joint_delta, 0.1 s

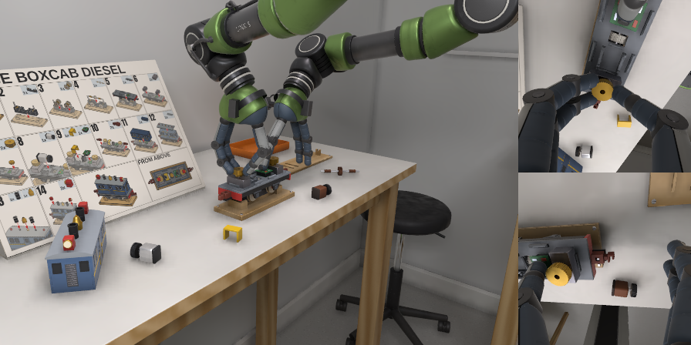R joints -3 17 62 49 -79 84, 555 -95 68, 1 14 -99, -2 -99 -14, 126, tips 0 -75 145, 12 74 147, -12 74 147. L joints -16 31 45 17 -109 28, 553 57 90, 5 1 -100, -98 -19 -5, 13, tips 0 16 144, 12 -15 146, -12 -15 146. Torso joints 843. Base. Camera 26 689 351, 58 -76 -31, -79 -61 2

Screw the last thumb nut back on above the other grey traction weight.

R493501494479510509491t500515505i500500500m500500500 L466522462301473168487t500487495i500512495m500511496 B500500500
